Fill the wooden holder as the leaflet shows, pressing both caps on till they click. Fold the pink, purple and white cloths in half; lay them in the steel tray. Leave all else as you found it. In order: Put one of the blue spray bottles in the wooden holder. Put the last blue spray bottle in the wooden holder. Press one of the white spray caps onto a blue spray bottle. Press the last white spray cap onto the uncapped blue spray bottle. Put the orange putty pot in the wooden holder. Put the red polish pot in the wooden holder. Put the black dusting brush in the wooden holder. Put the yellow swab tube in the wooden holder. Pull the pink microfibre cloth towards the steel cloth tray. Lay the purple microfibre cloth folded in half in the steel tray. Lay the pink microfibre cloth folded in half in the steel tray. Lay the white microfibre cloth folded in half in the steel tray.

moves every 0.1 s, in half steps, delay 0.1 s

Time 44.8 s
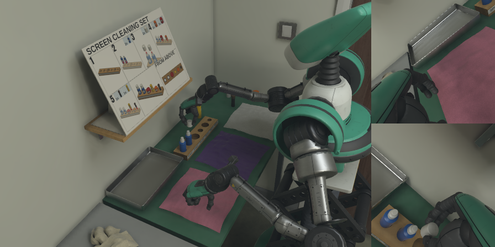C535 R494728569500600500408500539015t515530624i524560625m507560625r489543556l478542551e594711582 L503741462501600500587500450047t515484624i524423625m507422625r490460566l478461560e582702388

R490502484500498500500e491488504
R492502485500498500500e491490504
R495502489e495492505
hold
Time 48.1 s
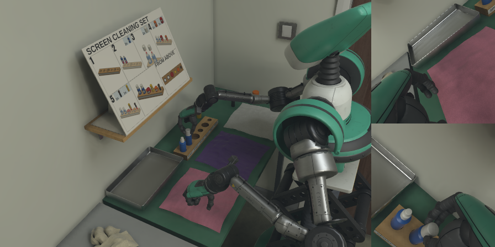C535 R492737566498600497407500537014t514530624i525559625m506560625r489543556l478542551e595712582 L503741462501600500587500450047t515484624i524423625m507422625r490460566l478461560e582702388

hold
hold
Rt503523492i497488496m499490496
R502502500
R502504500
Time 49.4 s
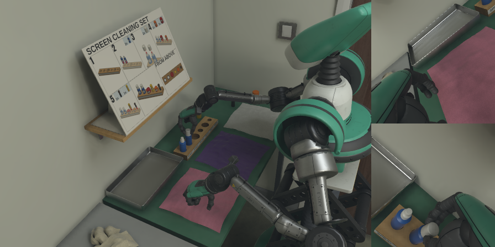C535 R492737566498600497407499537015t514530624i524559625m507560625r489543556l478542551e595712582 L503741462500600500587500450047t515484624i524423625m507422625r490460566l478461560e582702388

hold
R502516501
R500518502
hold
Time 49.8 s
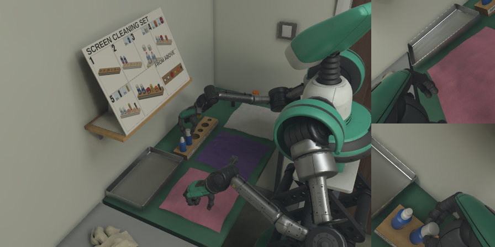C535 R492737566498600497407499537014t515530624i524559625m506560625r489543556l478542551e595712582 L503741462500600500587500450047t515484624i524423625m507422625r490460566l478461560e582702388

hold
hold
R502518501
R502520501
hold
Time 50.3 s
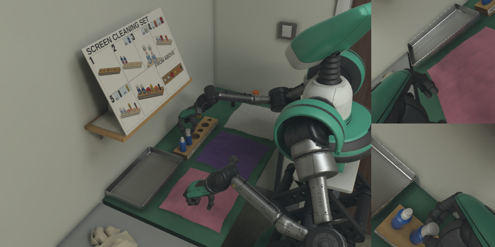C535 R492737566498600497407499537014t515530624i524559625m506560625r489543556l478542551e595712582 L503741462500600500587500450047t515484624i524423625m507422625r490460566l478461560e582702388

R502522501
R500524502
hold
R502524501t504533486i497483494m499485493
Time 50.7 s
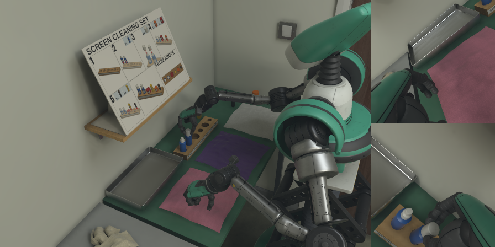C535 R492737566497600497407499537014t514530624i524559625m506560624r489543556l478542551e595712582 L503741462500600500587500450047t515484624i524423625m507422625r490460566l478461560e582702388

R502526501
R502528501
hold
R502530501
hold
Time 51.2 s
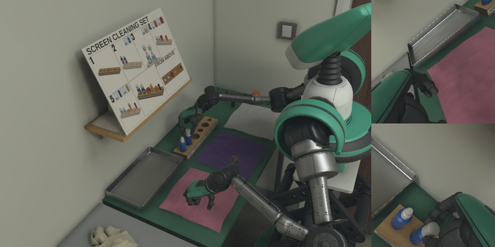C535 R492738566497600497407498537014t514530624i524559625m506559624r489543556l478542551e596713582 L503741462500600500587500450047t515484624i524423625m507422625r490460566l478461560e582702388

R502530501
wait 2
R502522501
R502516501
R500510502
R500506502
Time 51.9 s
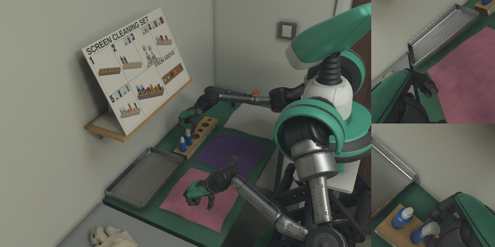C535 R492738566498600497407499537014t514530624i525559625m506560624r489543556l478542551e596713582 L503741462500600500587500450047t515484624i524423625m507422625r490460566l478461560e582702388

R500502502
R500498500
R500496500
R500494500t505529488i496485493m499486493
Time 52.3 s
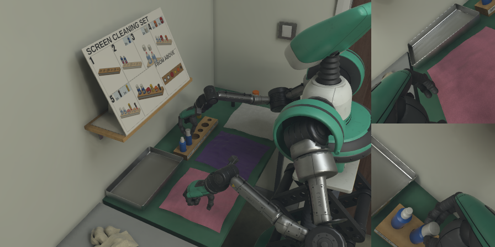C535 R492738566499600497407500537014t514530624i525559626m506560625r489543556l478542551e595713582 L503741462500600500587500450047t515484624i524423625m507422625r490460566l478461560e582702388

Rt504523492i497488495m499489495
Rm500489495
Rt503523492
hold
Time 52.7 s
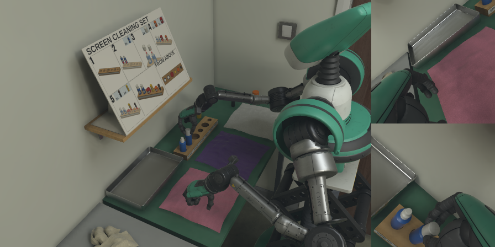C535 R492737566499600497407500537014t515530624i524560625m505560625r489543556l478542551e595712582 L503741462501600500587500450047t515484624i524423625m507422625r490460566l478461560e582702388

hold
R500502500
R502504500t502518495i498491497m500492497
R502504500t500506499i499497499m500497499
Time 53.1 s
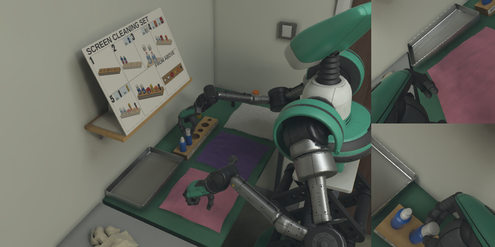C535 R492737566499600497407500537015t515530624i525559625m506560625r489543556l478542551e595712582 L503741462501600500587500450047t515484624i524423625m507422625r490460566l478461560e582702388

Rt500499500i500501500m500501500
Ri500502500
R500502500t500499499i500502500m500502500
Rt500498500i500502500m500503500
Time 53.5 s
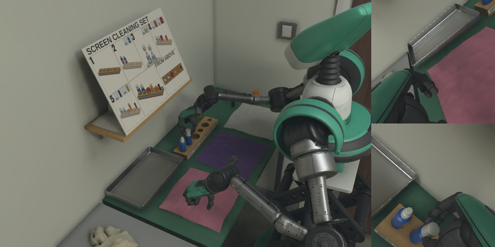C535 R492738566499600497407500537019t514527624i525561626m506561625r489543556l478542551e595712582 L503741462501600500587500450047t515484624i524423625m507422625r490460566l478461560e582702388

Rt500495500i500507500m500507500r500499501l500499501
Rt500490500i499512500m500512500r500499502
Rt501490500i499513500m500512500r500498506l501498505
Rt501494500r500499504l501499503
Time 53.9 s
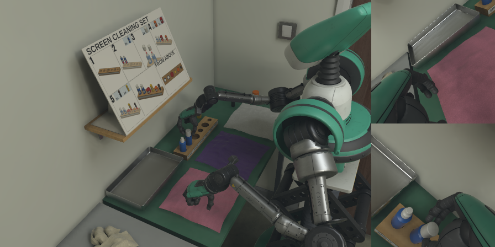C535 R492738566499600497407500537030t514523624i525568626m506568625r490542557l478541551e595713582 L503741462501600500587500450047t515484624i524423625m507422625r490460566l478461560e582702388

Rr501498504l501499506
Rr501498503
Rr500499503l501499504
Rr500500502l500500502
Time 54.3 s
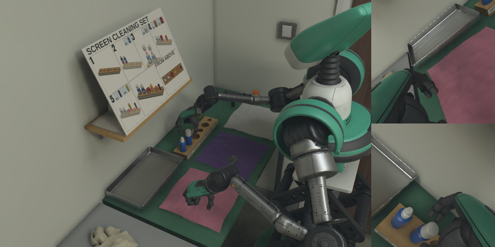C535 R492738566499600497407500537045t515517624i524577626m506576625r491539563l479539558e595713582 L503741462501600500587500450047t515484624i524423625m507422625r490460566l478461560e582702388

Rr500500502l500500501
Rr500501502
hold
R500498500
R500492502
R501484504
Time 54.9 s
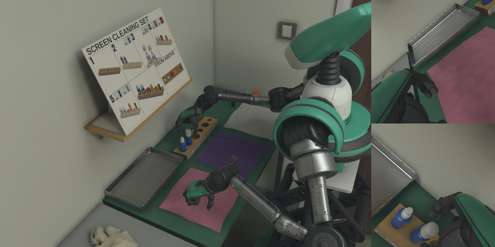C535 R492738566499600497407500537045t515517624i524577626m506576625r490540566l479539559e595712582 L503741462501600500587500450047t515484624i524423625m507422625r490460566l478461560e582702388

R503480505
R506478507
R506480509
R505480511
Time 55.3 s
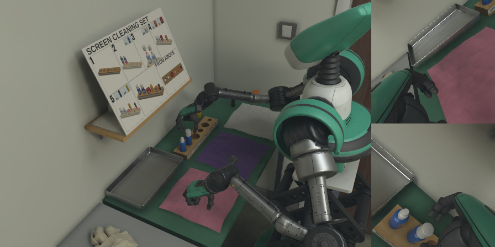C535 R493734567499600497407500537045t515517624i524577626m506576625r490540566l479539559e595711583 L503741462501600500587500450047t515484624i524423625m507422625r490460566l478461560e582702388

R508486515
R508490519502502500500
R512494526
R516494533502502500500
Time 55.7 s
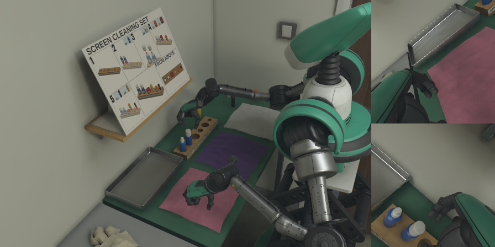C535 R495731570499600497408500538045t515517624i524577626m506576625r490540566l479539559e597711585 L503741462501600500587500450047t515484624i524423625m507422625r490460566l478461560e582702388

R520494541502502500500
R522494548502504500500
R525496556501504498500
R527496561501504498500
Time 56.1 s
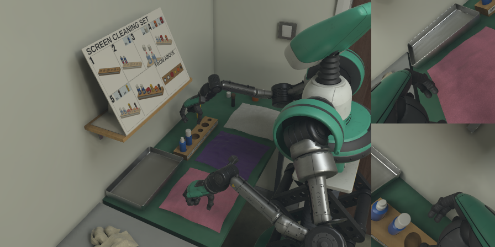C535 R499730579499600499408500540045t515517624i524577626m506576625r490540566l479539559e601711589 L503741462501600500587500450047t515484624i524423625m507422625r490460566l478461560e582702388

R530496567502504500500
R531498569502504500500e536492532
R533500570502504500500
R531498571
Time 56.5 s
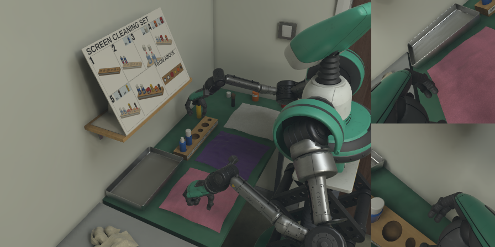C535 R504730591500600500409500542045t515517624i524577626m506576625r490540566l479539559e606710594 L503741462501600500587500450047t515484624i524423625m507422625r490460566l478461560e582702388

R534498572500504500500
R534498576
R535500580
R536502584500502500500
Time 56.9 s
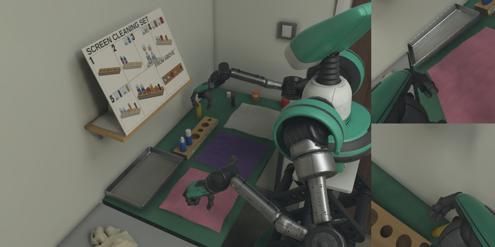C535 R511729606500600500410500544045t515517624i524577626m506576625r490540566l479539559e614708599 L503741462501600500587500450047t515484624i524423625m507422625r490460566l478461560e582702388

R537500588500504500500
R540502589
R541502587502502500500
R541502587502502500500
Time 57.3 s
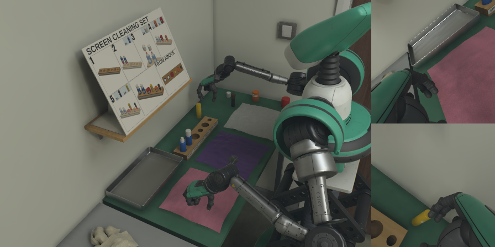C535 R518730624500600500411500546045t515517624i524577626m506576625r490540566l479539559e621705604 L503741462501600500587500450047t515484624i524423625m507422625r490460566l478461560e582702388

R541502587500504500500
R539502585
R537504580500504500500
R536504576
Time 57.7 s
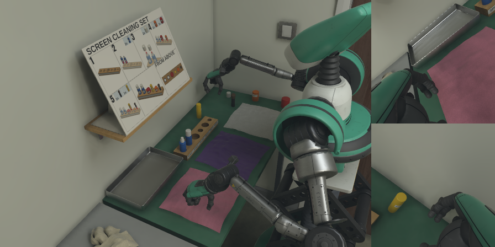C535 R527731644500600500412500548045t515517624i524577626m506576625r490540566l479539559e628702607 L503741462501600500587500450047t515484624i524423625m507422625r490460566l478461560e582702388

R537504571
R536504567502502500500
R535506560
R534508556
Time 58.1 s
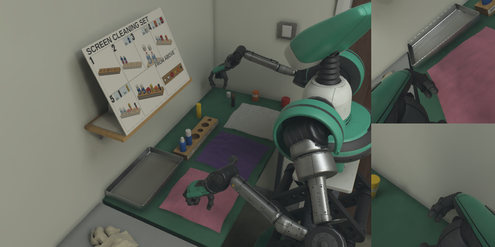C535 R535732659500600500413500549045t515517624i524577626m506576625r490540566l479539559e630699609 L503741462501600500587500450047t515484624i524423625m507422625r490460566l478461560e582702388

R537512553500502502500
R536516549
R535522543
R532522538
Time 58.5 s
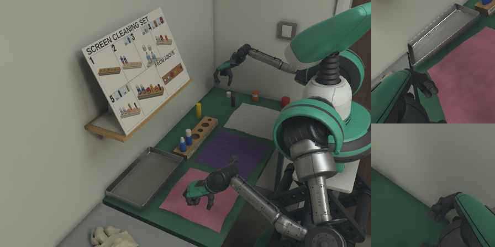C535 R542735669499600500413500550045t515517624i524577626m506576625r490540566l479539559e632698610 L503741462501600500587500450047t515484624i524423625m507422625r490460566l478461560e582702388

R526524531
R520524524
R514524515
R509524510
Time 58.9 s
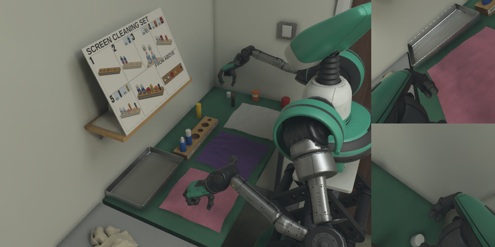C535 R547740675500600500413500550045t515517624i524577626m506576625r490540566l479539559e632698610 L503741462501600500587500450047t515484624i524423625m507422625r490460566l478461560e582702388

R503524505
R503524503
R503524503
R501524504
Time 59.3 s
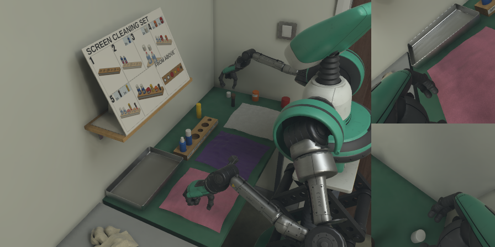C535 R548745677500600500413500550045t515517624i524577626m506576625r490540566l479539559e632699609 L503741462501600500587500450047t515484624i524423625m507422625r490460566l478461560e582702388

R500522502
R500516500
R502510500
hold
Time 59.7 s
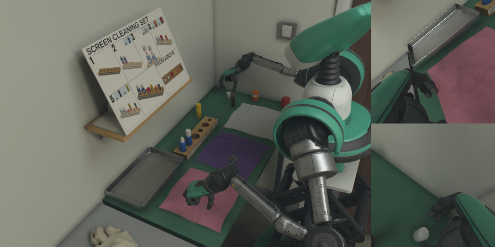C535 R548749677500600500413500550045t515517624i524577626m506576625r490540566l479539559e631700608 L503741462501600500587500450047t515484624i524423625m507422625r490460566l478461560e582702388

hold
hold
R500504500
R500508500
R500512500
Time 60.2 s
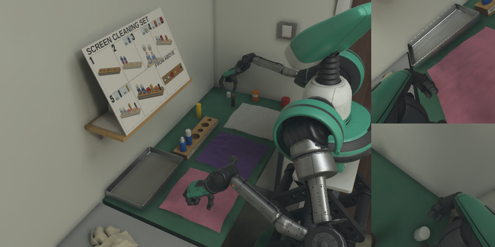C535 R548749677500600500413500550045t515517624i524577626m506576625r490540566l479539559e631700608 L503741462501600500587500450047t515484624i524423625m507422625r490460566l478461560e582702388

R500514500
R500516498500500498500
R501518498
R501516498
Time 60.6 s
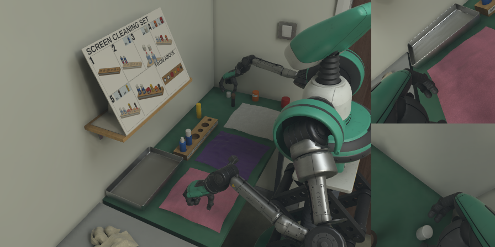C535 R548753677500600500413500550045t515517624i524577626m506576625r490540566l479539559e630701608 L503741462501600500587500450047t515484624i524423625m507422625r490460566l478461560e582702388

R502516500
R500512500
R500510500
hold
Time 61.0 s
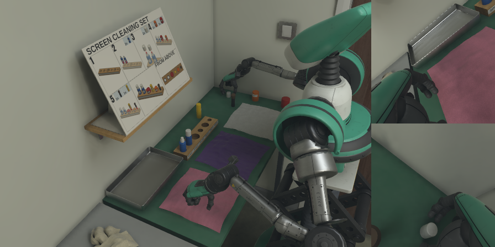C535 R548756677500600500413500550045t515517624i524577626m506576625r490540566l479539559e629702607 L503741462501600500587500450047t515484624i524423625m507422625r490460566l478461560e582702388

hold
hold
Rt500505501i500494500m500496501
hold
Rt500505500i500494500m500495500
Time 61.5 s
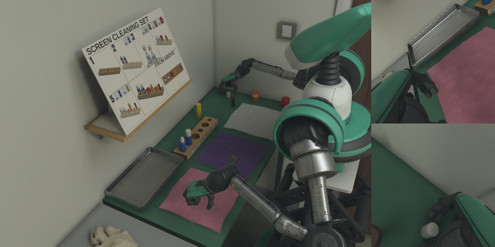C535 R548756677500600500413500550040t515519625i524574626m506574625r490540566l479539559e629702607 L503741462501600500587500450047t515484624i524423625m507422625r490460566l478461560e582702388

Rt500506500i500494500m500494500
Rt500506500i500494500m500494500
Ri500494500m500495500
Rt500505500i500494500m500494500
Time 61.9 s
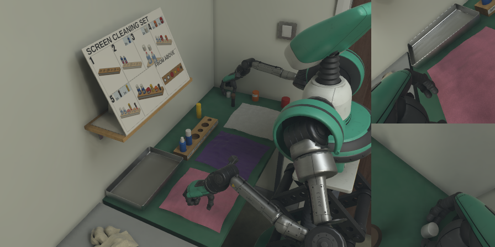C535 R548756677500600500413500550026t515526625i524566626m506567626r490540566l479539559e629702607 L503741462501600500587500450047t515484624i524423625m507422625r490460566l478461560e582702388

Rt499506500i500494500m500494500
Rt499506500i500494500m500495500
Rt500501500i500494500m500499500
Rt501514496i499494498m500494497r500500499l500500499
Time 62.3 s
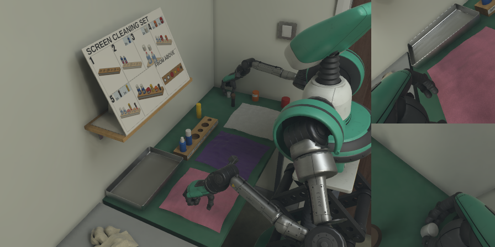C535 R548756677500600500413500550018t515529625i524561626m506563626r490540566l479539559e629702607 L503741462501600500587500450047t515484624i524423625m507422625r490460566l478461560e582702388

Rt503527489i497488495m499487494r500500497l500500497
Rt504530488i497488494l501500497
Rt503525490i497488495r500500497
Rr500500497l501501498
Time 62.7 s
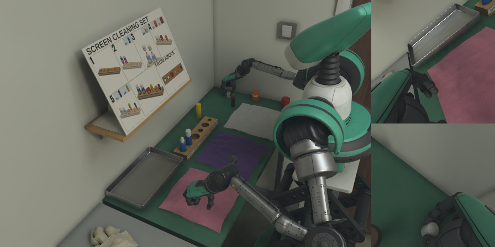C535 R548756677501600500413500550014t515532624i524561626m505562625r490540563l479539557e629702607 L503741462501600500587500450047t515484624i524423625m507422625r490460566l478461560e582702388

Rt502523491i497486495l501501498
Rr500500497l500500498
Rr500500497l500500498
hold
